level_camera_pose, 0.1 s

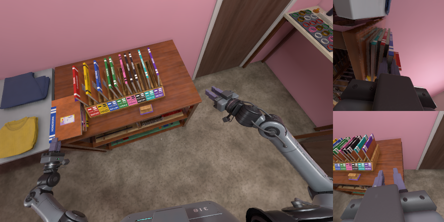R 224 533 315, -44 43 79, 87 0 49, 28. L -647 724 97, -14 0 99, 0 -100 0, 12. Base. Camera 790, 0 93 36, 100 0 0
R556633329456543579587500549028 L338681274486500599500400500012 B500500500

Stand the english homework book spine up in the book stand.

L338678274486500599500400500000
